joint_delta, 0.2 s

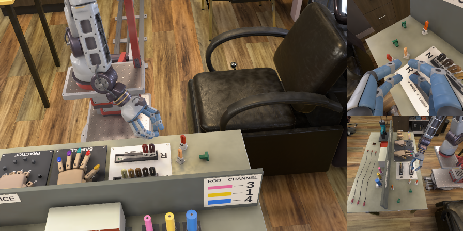R joints -19 21 141 -63 -32 122, 688 262 111, 31 60 -73, 83 -55 -9, 13, tips 18 -15 145, 18 14 145, -18 17 145, -18 -14 145. Torso joints 405. Camera 1620 322 1077, -72 1 -69, 6 100 -5

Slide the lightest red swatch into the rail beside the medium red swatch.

R410514512717487356508t500497501i500504501m500502502r500496501
